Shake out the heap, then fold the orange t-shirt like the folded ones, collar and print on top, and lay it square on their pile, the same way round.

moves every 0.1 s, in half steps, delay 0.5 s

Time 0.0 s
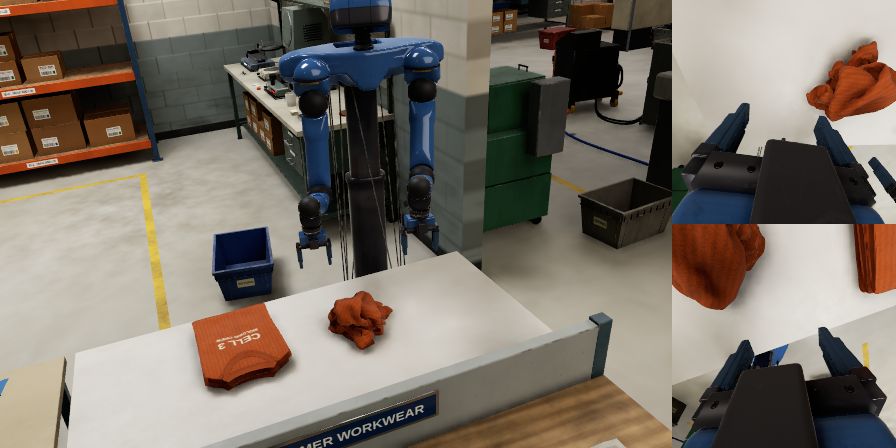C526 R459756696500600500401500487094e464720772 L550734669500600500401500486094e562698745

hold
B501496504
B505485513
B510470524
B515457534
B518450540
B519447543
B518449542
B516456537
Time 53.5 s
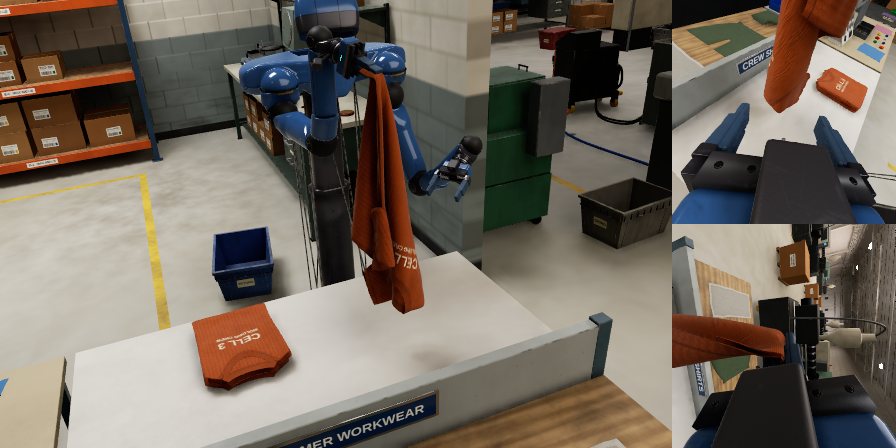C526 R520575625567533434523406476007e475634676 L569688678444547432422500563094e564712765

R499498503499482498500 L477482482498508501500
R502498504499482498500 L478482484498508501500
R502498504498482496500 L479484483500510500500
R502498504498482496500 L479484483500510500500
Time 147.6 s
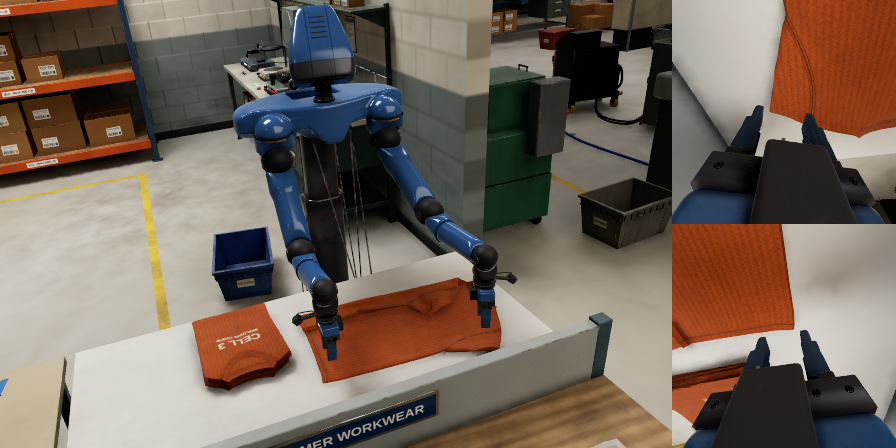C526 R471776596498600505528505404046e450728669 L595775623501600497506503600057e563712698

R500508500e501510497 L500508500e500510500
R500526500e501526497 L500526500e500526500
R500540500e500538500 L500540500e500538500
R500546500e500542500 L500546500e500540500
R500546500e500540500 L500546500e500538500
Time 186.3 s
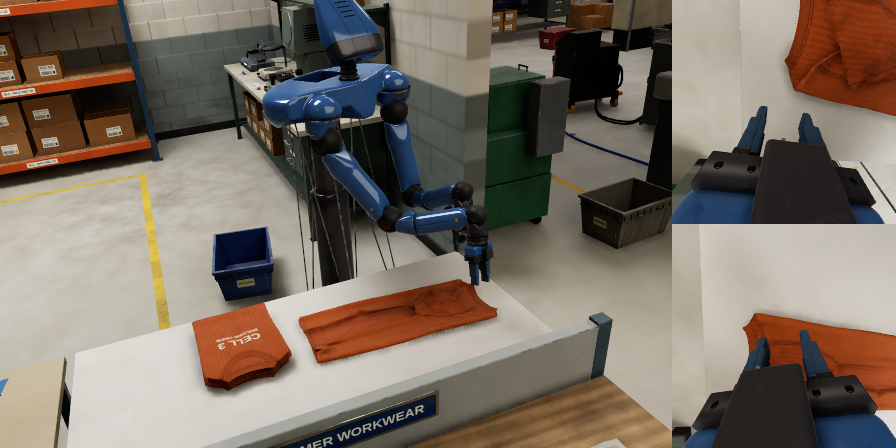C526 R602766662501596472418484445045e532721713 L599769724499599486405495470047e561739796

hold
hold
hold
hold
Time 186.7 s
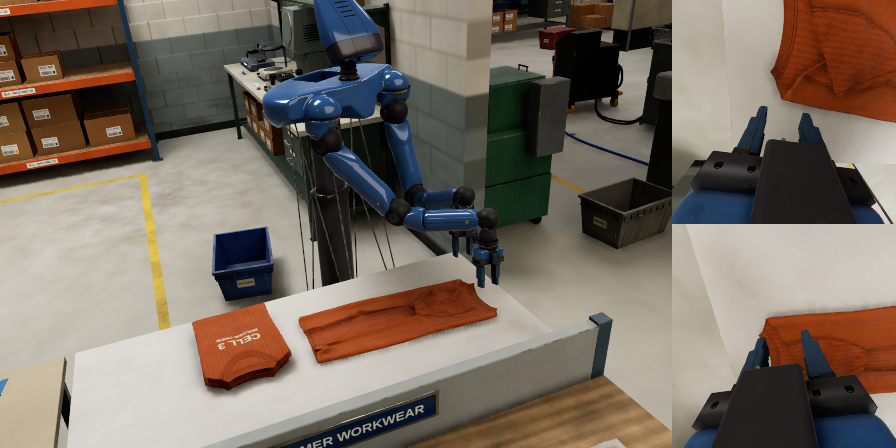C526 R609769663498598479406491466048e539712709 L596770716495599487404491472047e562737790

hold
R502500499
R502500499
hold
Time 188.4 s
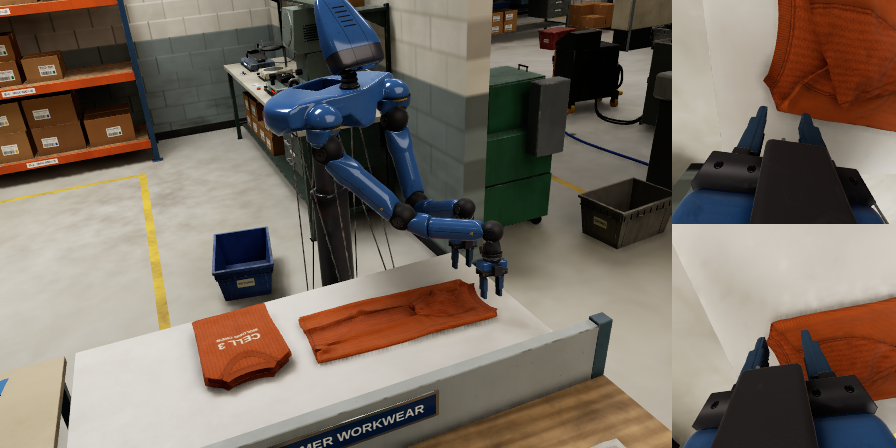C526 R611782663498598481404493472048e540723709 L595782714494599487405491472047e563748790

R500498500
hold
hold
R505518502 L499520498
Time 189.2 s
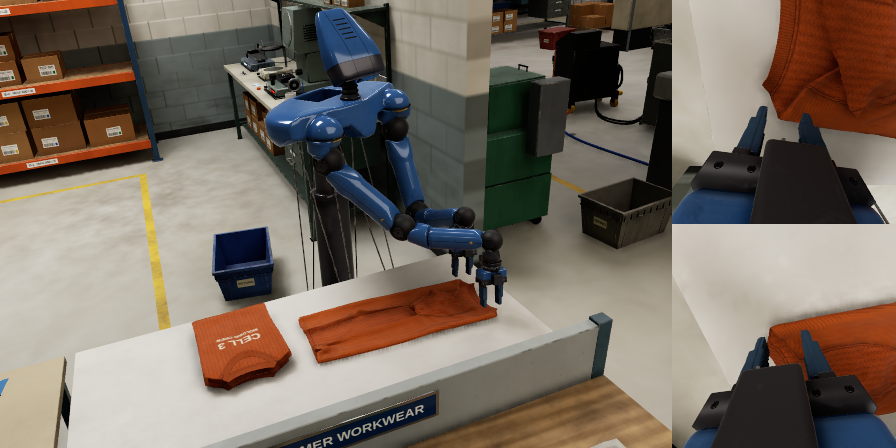C526 R611789663498598480404493472048e540730709 L595789714494599487405491472047e563755789

R501524502 L498526501
R500520500 L498520501
R500514500 L500516500
R500508500500500500497
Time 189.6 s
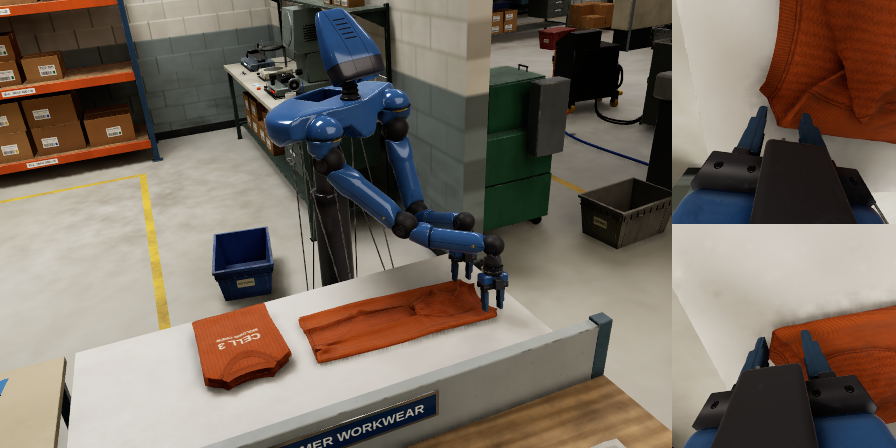C526 R613795663498598481404492472048e543727708 L595796713494599487405491472047e562756790

hold
hold
R500506500500500500492 L500508500499500503490
L500508500499500503490
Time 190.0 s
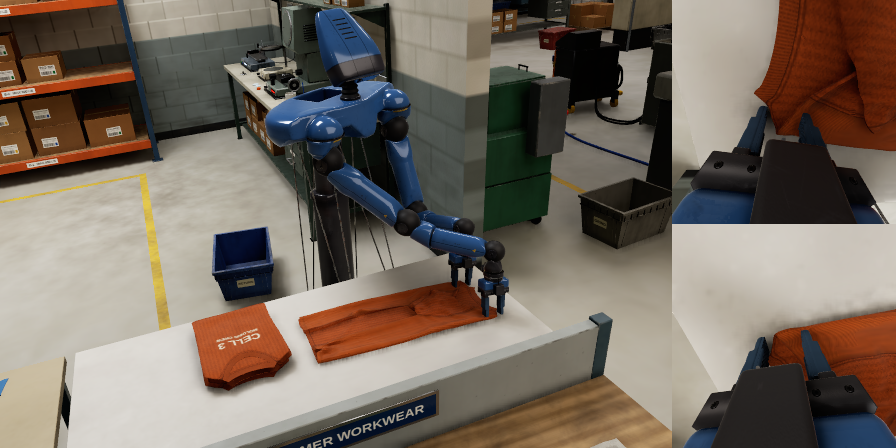C526 R613800663498598481404492472048e544725708 L595800713494599487405491472047e562756791

R500504500502500499497 L500508500501500502490
hold
R502506499500500500500 L498508501499500503490
hold
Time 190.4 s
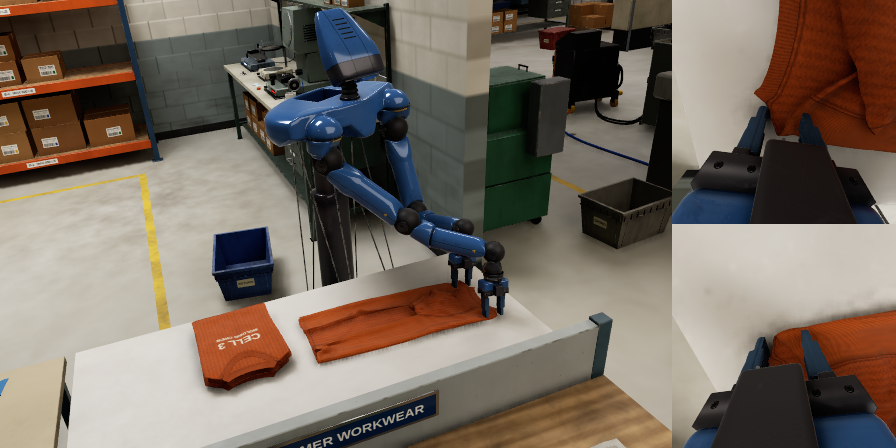C526 R613800663498598480404493472045e544724708 L595800713495599487405491472047e562756791

R500504500 L497508499500500500500
L497508499500500500504
R499506498502500499503
R499506498502500499493
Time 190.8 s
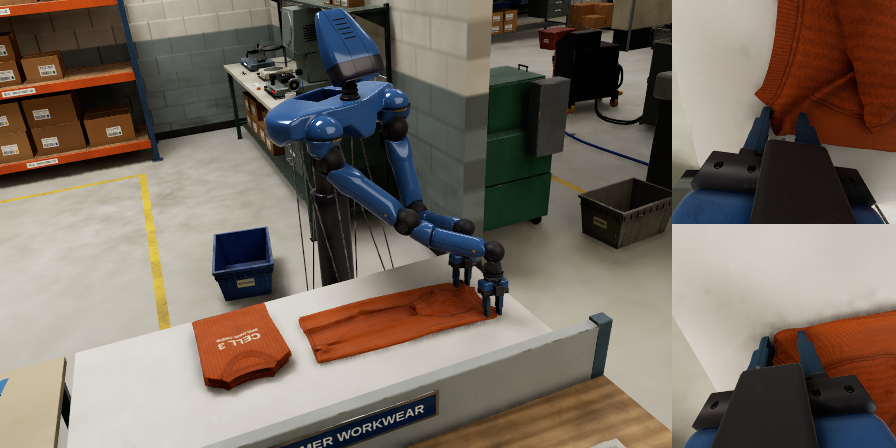C526 R613801663498598481404493472037e544724708 L595800713494599487405491471037e562756791

R500504500500500500500
L503508501500500500492
R502506499500500500504
R499504498500500500490 L503508501501500502491
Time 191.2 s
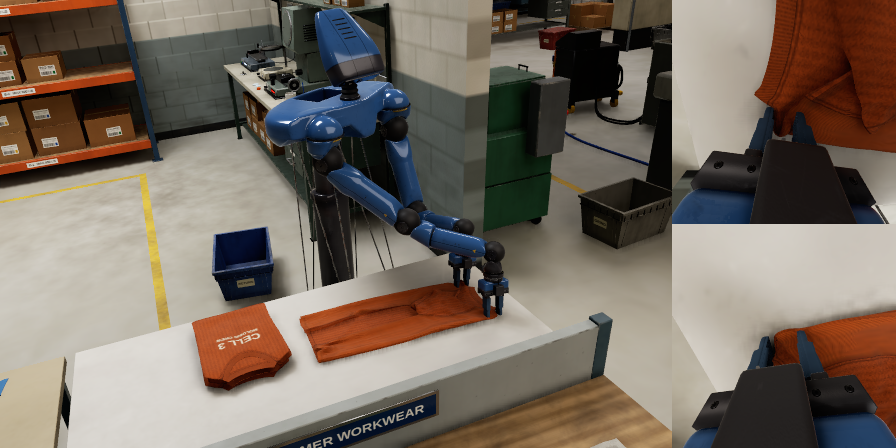C526 R613801663498598480404492472037e544724708 L595801713495599487405491472029e562756791

R500506500
R502506499
hold
R500506500502500499493 L498508501500500500492
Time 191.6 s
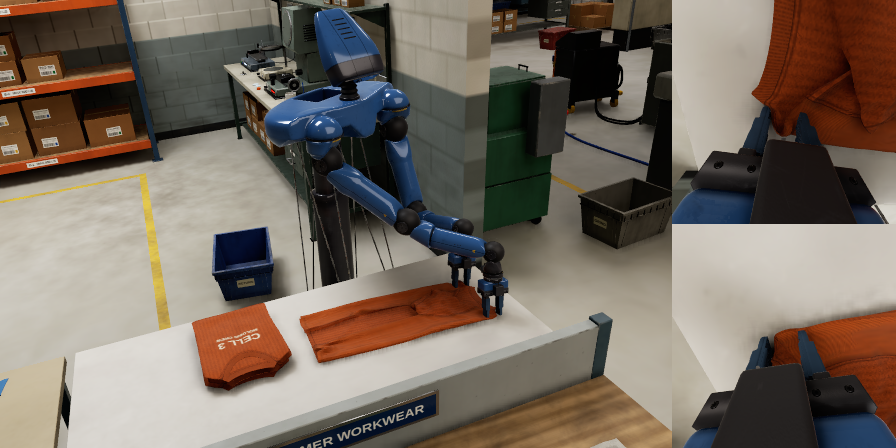C526 R613800663498598480404492472032e544724708 L594800713495599486405491472038e561756791

L497508499
R497506499500500500491 L499508498500500500492
R497506497 L497508499
R495506498500500500494 L496508500500500500492
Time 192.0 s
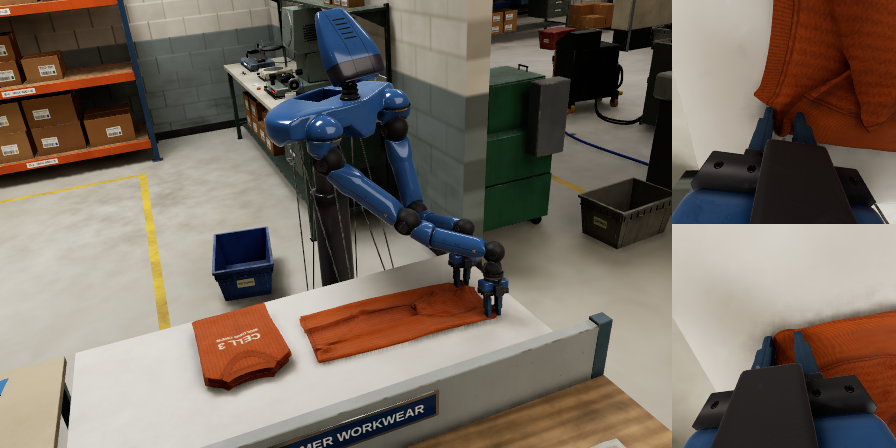C526 R613800663498598480404492472029e544724708 L595801713494599487405491472030e562756791

R492506497 L495508498502500499492
R492508497500500500495 L495510498
R491506495 L493508499
R489506496 L490508498
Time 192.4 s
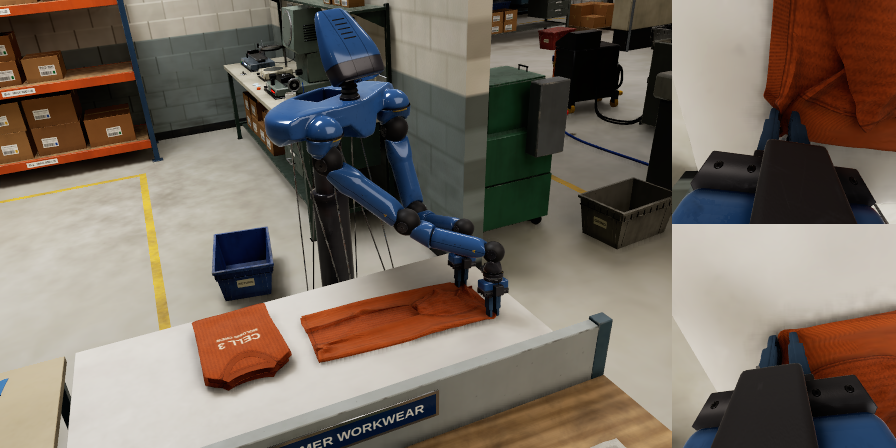C526 R613800663498598480404493472014e543725708 L594800713494599486405490472015e561756791

R488506497 L490508498
R488506497 L490508498
R491506495 L491508500
hold
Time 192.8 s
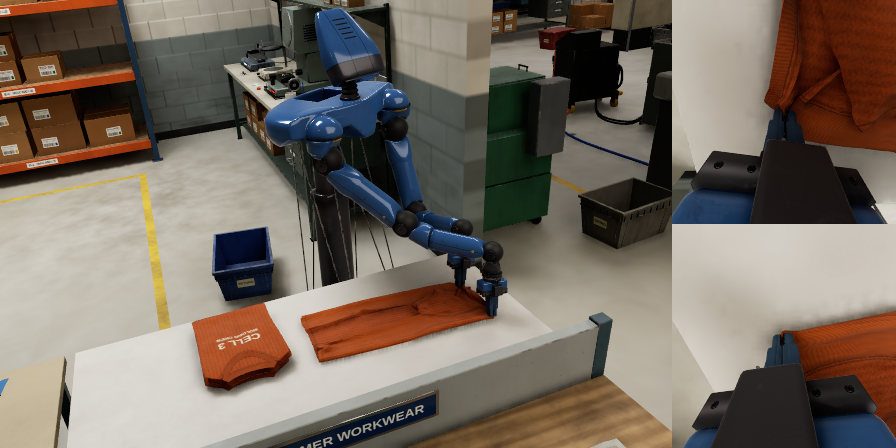C526 R612800663499598480404493472003e542728708 L593800713495599486405491472006e561756791

hold
R497506499
hold
hold
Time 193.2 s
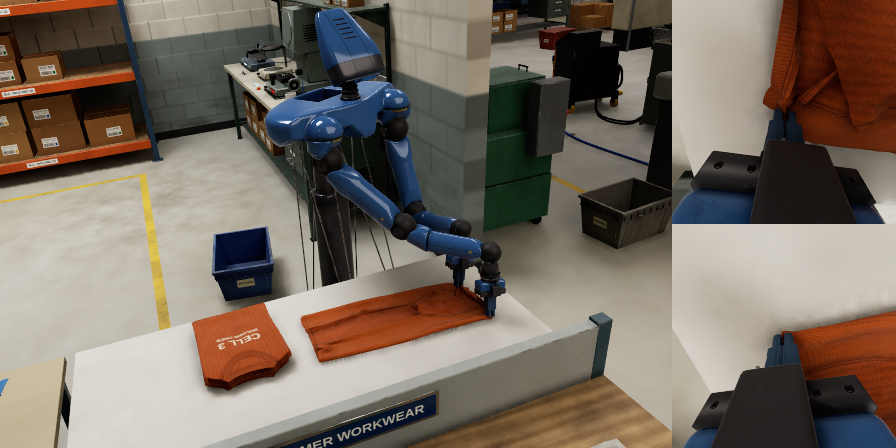C526 R610800662499598480404493472003e540730708 L592800712495599487405491472006e560756791

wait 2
R495490498502500495500 L496490500498500496500
R492474497504500489500 L493474499499500492500
R488464497505500487500 L490464498497500488500
R486462497504500485500 L488462497497500488500
R481464497503500486500 L486464497497500488500
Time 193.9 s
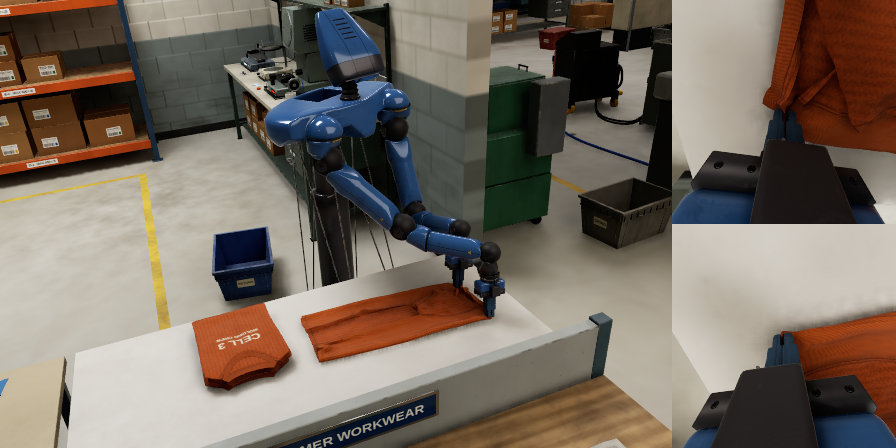C526 R610800662499598480404493472003e540730708 L591800712495599487405491472006e560756791

R481468497503502486500 L486466497497500488500
R483470496503500486500 L482470495497500488500
R480472494503500486500 L482472493497500488500
R477474493504500485500 L480472494497500488500
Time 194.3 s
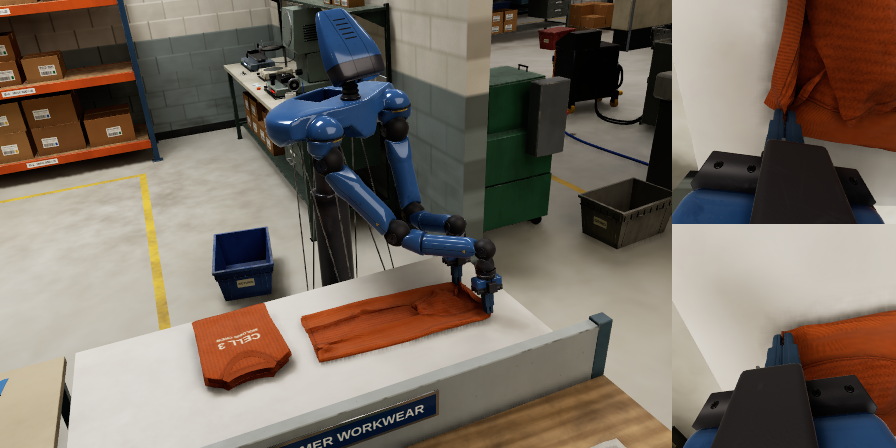C526 R608793661508598483404503471003e532738709 L589794711502599484404498472005e558757791

R475474493504500485500 L476472495496500486500
R470474491503500486500 L471474493495500485500
R467474490503500486500 L468476492495500485500
R465476489504500483500 L466478491496502486500
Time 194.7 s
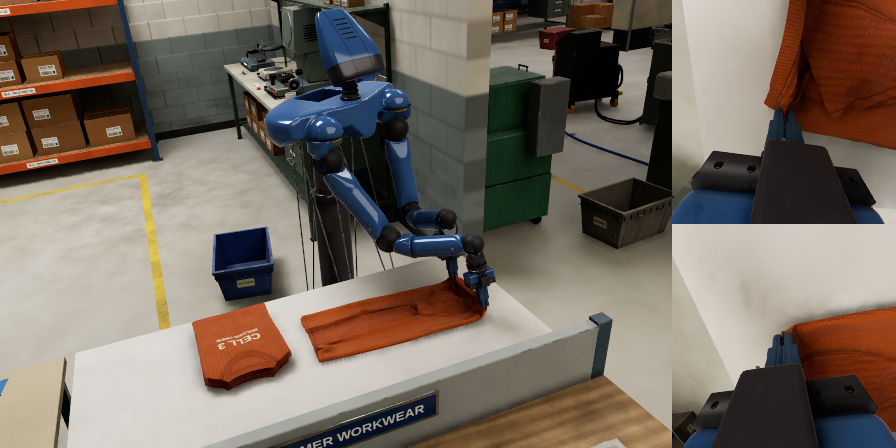C526 R604786660519597485405514472003e525744710 L586787710511598482404506472005e555758792

R462480488504500483500 L465480489496502486500
R462486488504498485500 L464484487496500486500
R462490488504498485500 L462488488496500486500
R463496490504500485500 L463494490497500488500
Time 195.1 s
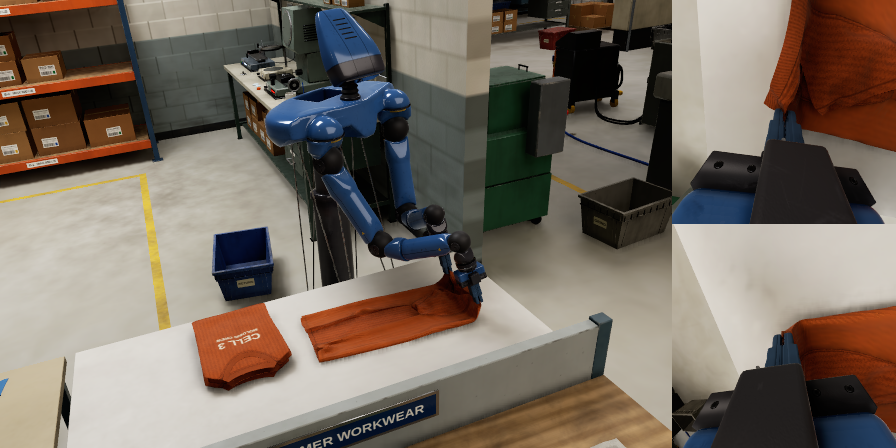C526 R596780658531594488408527472003e517748710 L579780709523595479406517471005e551758792

R463500490503500488500 L463500490500500489500
R462502488503500488500 L463502490500500491500
R462502488505500487500 L462502488500502491500
R460506489505500487500 L460506489502502490500
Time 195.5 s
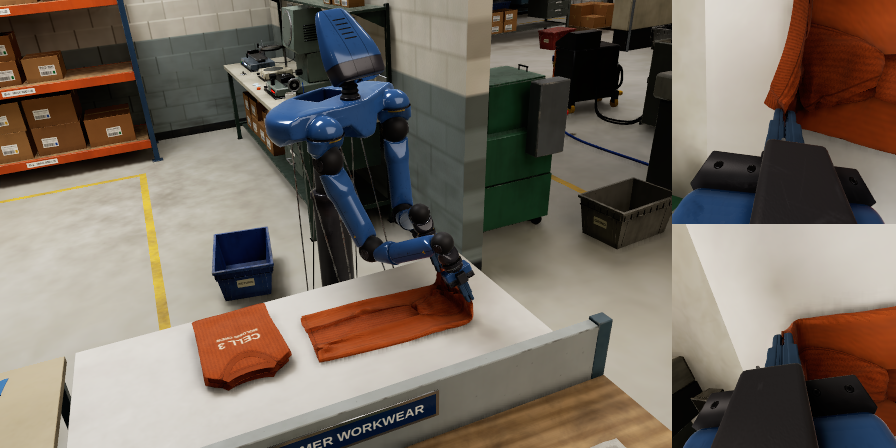C526 R589777656541591490411538472003e509753711 L572777706532592476407525471005e547758792

R459510487505500487500 L463508490502500490500
R459512487505500487500 L473506492
R461514491504500489500
R478510494503500492500
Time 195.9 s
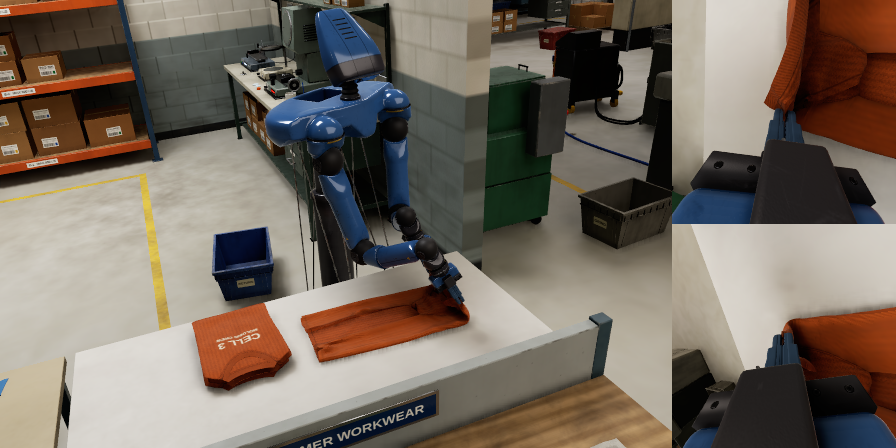C526 R581777653550586493416547474003e501756712 L564777704539589476409532472005e544758791

R493504499
hold
hold
hold
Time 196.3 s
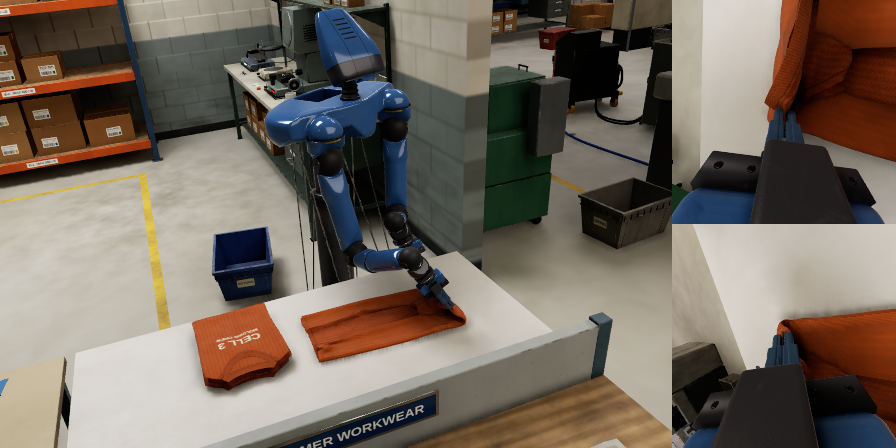C526 R571780651558581496421556476003e494758715 L558779702543587477411536472005e541757790

R500498500
hold
L500500500
hold
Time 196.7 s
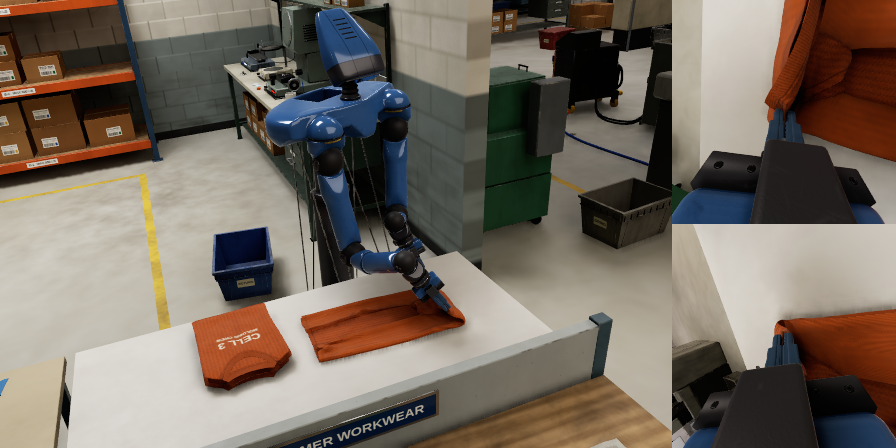C526 R571780651559580497421557476003e493759715 L558779702542588477411536472005e541757790

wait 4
B498497500
B495493500
B492488500
B490484500
B487480500
B484476500
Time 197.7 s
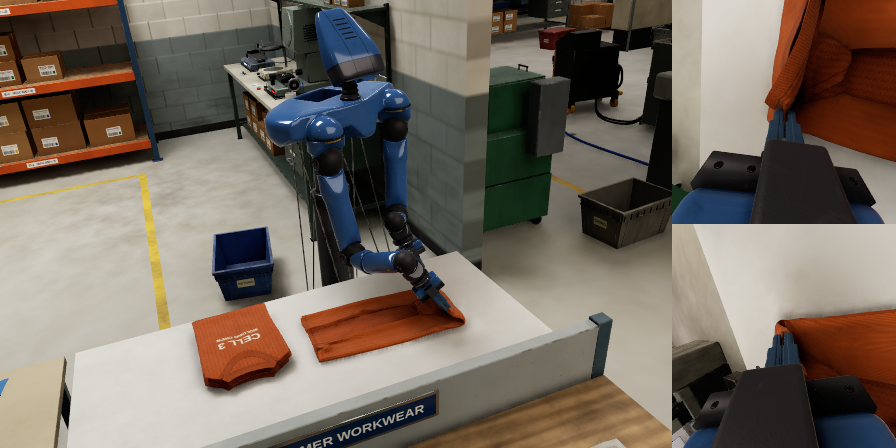C526 R570780650559581497421557476003e493759715 L558779702542588477411536472005e541757789

B481472500
B479469500
B478467499
B476464499
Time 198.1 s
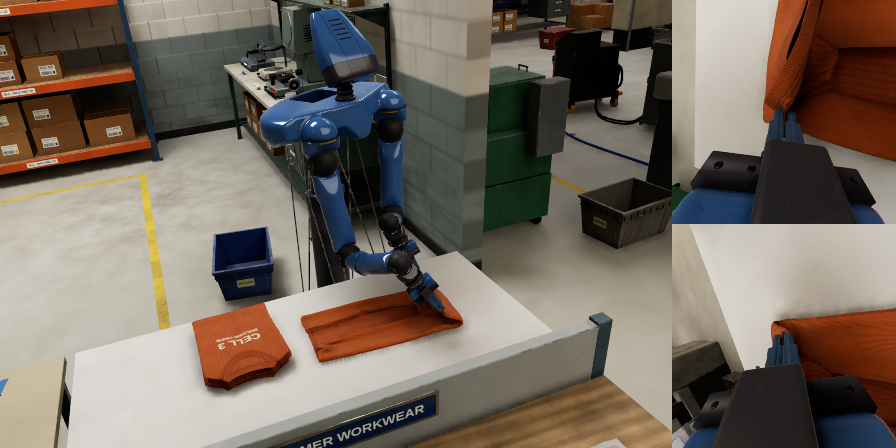C526 R563780648559581497421557476003e485759712 L550779700542588477411536472005e533757787

B475462500
B473460500
B473459500
B472458500
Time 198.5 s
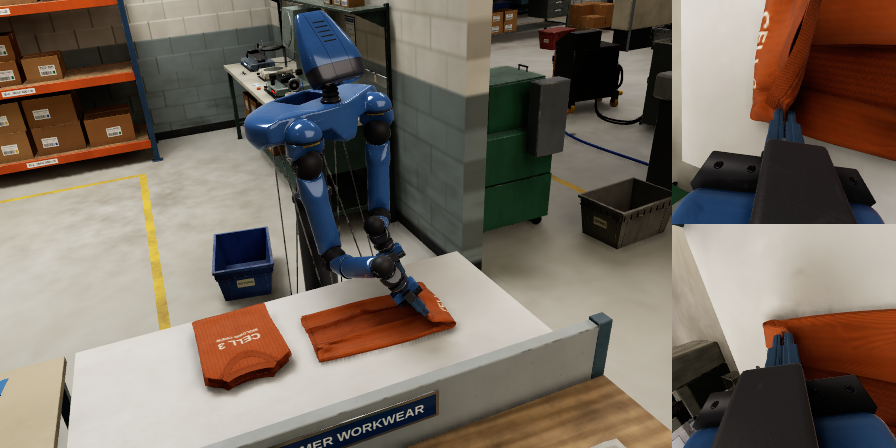C526 R545780643559581497421557476003e470759708 L532779694542588477411536472005e518757782

B472458500
B472459499
B473460499
B474461500
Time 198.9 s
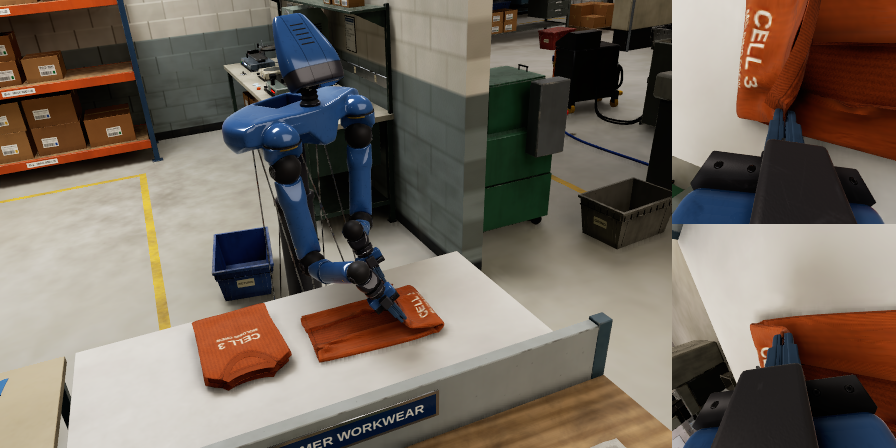C526 R527780637559581497421557476003e449759702 L514779689542588477411536472005e497757776

B476462500
B477465500
B478468500
B480471500
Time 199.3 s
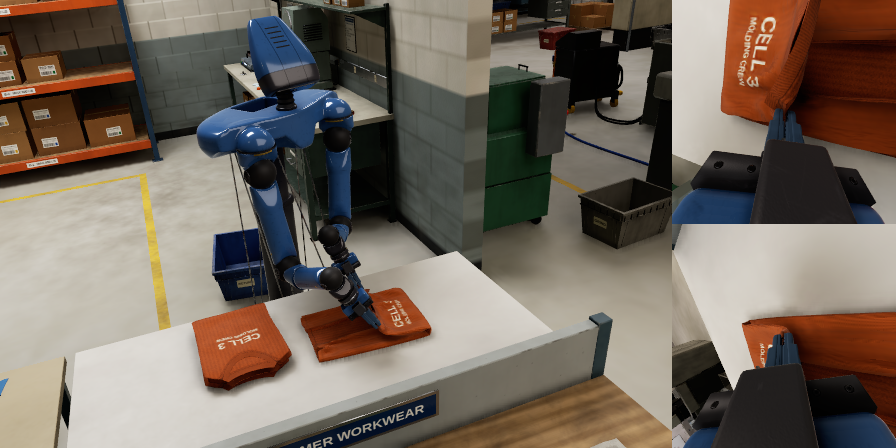C526 R505780631559580497421557476003e428759695 L493779682542587477411536472005e476757770

B483474499
B485478499
B488482500
B491486500
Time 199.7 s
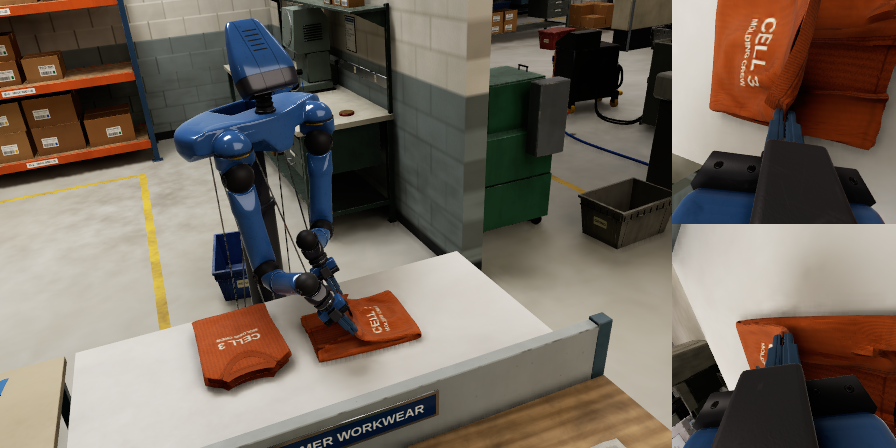C526 R487780625559580497421557476003e410759690 L474779677542587477411536472005e458757764

B494490500
B497495500
hold
hold
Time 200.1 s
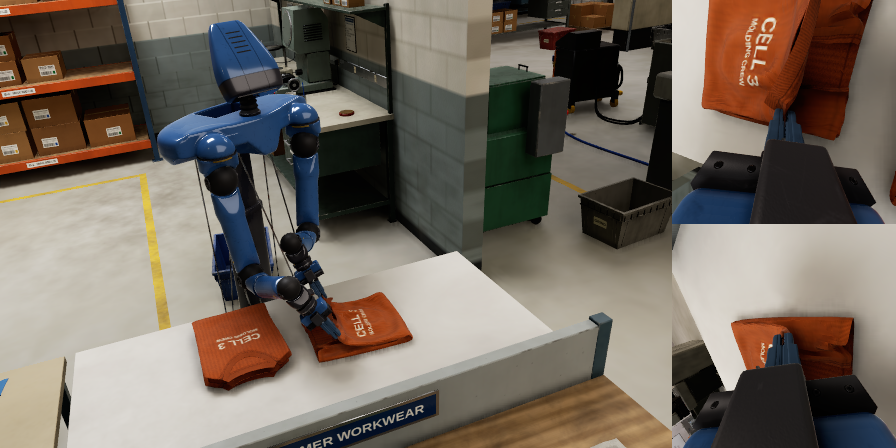C526 R475780622559580497421557477003e398759686 L463779673543587477411536473005e446757761

hold
hold
hold
hold
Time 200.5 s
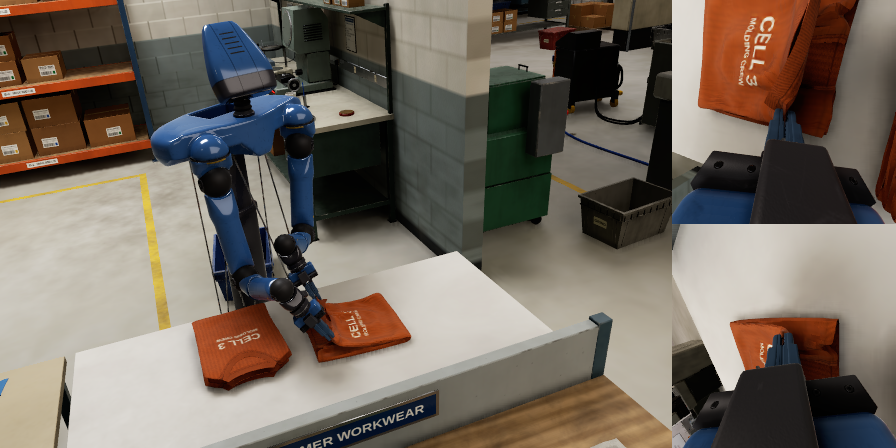C526 R472780620559580497421557477003e395759685 L460779672543587477411536473005e443757760

hold
hold
hold
hold
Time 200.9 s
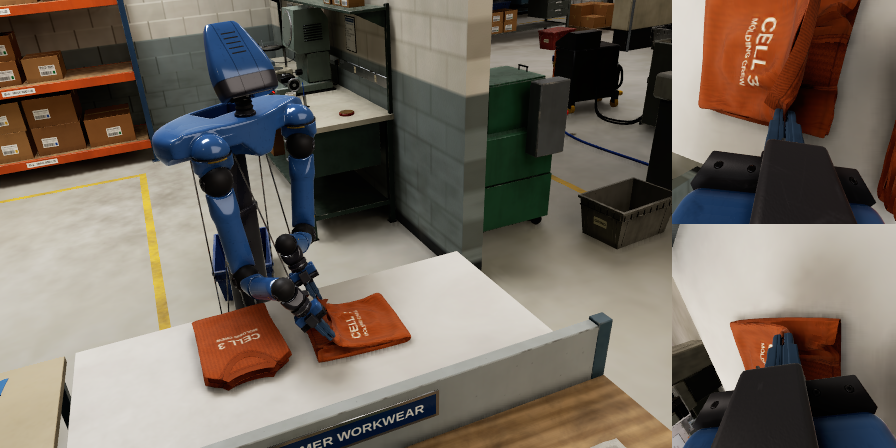C526 R472780621559581497421557477003e395759685 L460779672542588477411536473005e443757760

hold
hold
hold
hold
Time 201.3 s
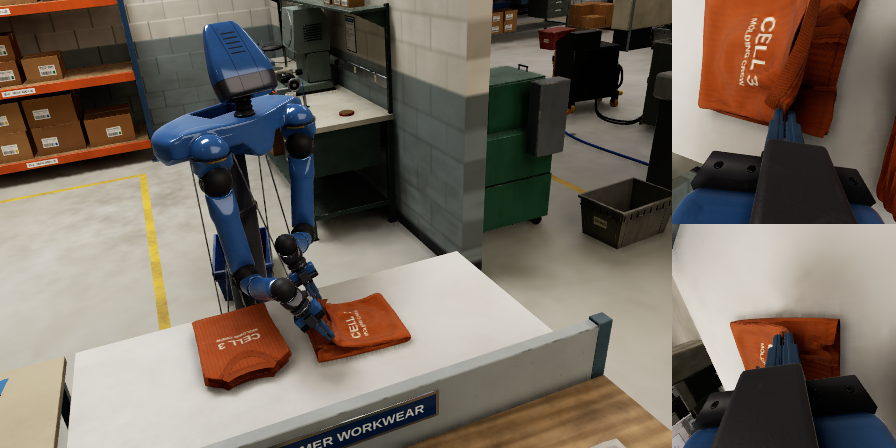C526 R472780621559581497421557477003e395759685 L460779672542588477411536473005e443757760

B498498500
B493492500
B486485500
B482480501
B482480501
B488486500
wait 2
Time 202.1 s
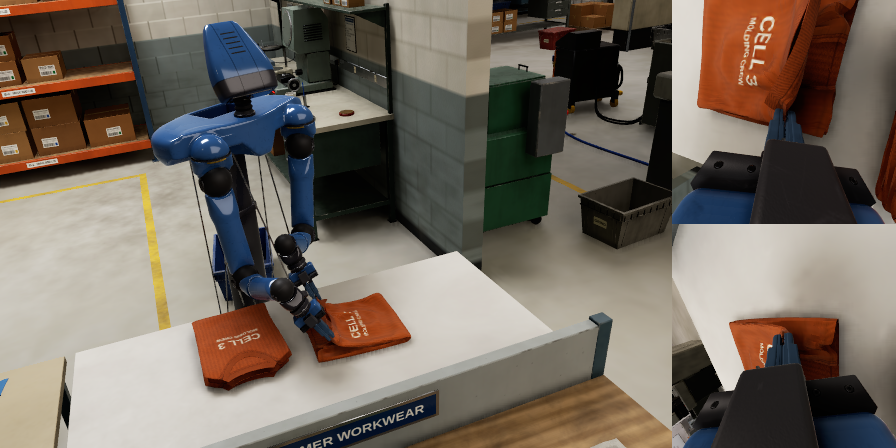C526 R470781620559581497421557476003e391759685 L458779672542588477411535472005e439757759

hold
hold
hold
hold
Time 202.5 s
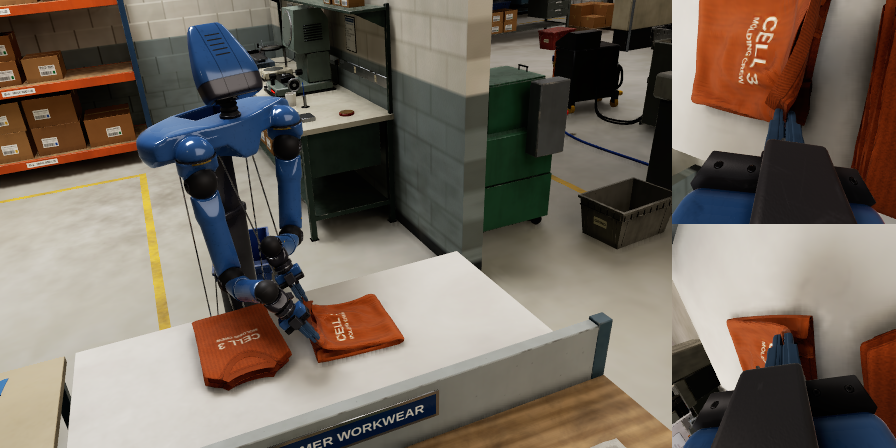C526 R458780619560580497422558477003e382759683 L446778670543587477411537472005e431757758

hold
hold
hold
hold
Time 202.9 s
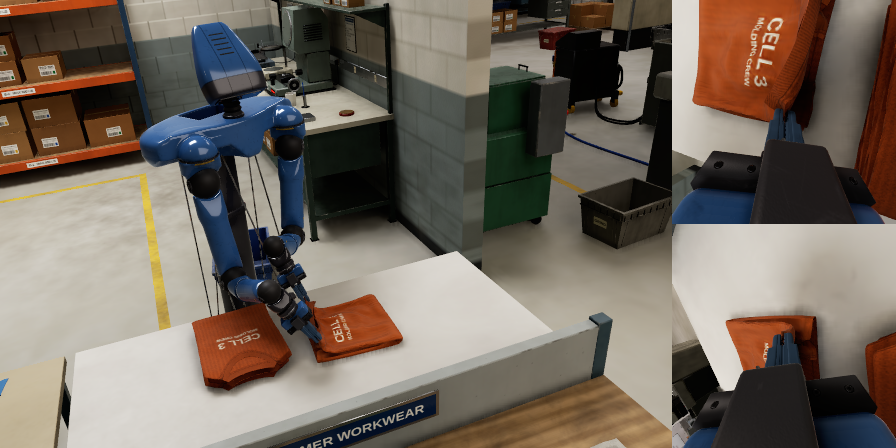C526 R462780619559581497421557476003e384759683 L449779671542588477411535472005e432757758

hold
hold
hold
hold
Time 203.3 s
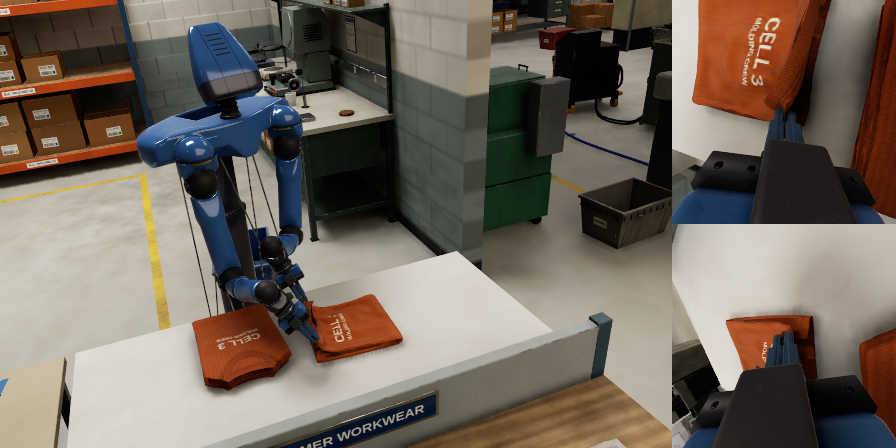C526 R460780619559580497421557476003e383759683 L448779671542588477411536472005e431757758

hold
hold
hold
hold
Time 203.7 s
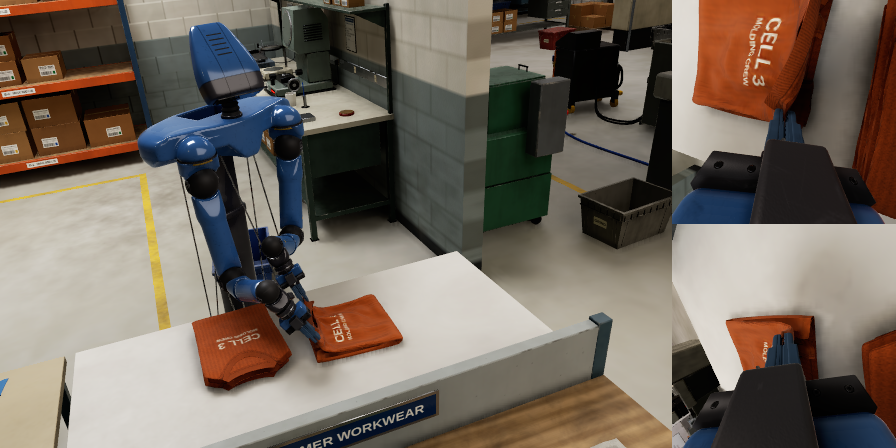C526 R460780619559580497421557476003e383759683 L448779671542588477411536472005e431757758

hold
hold
hold
R504510500 L500512500501500502500
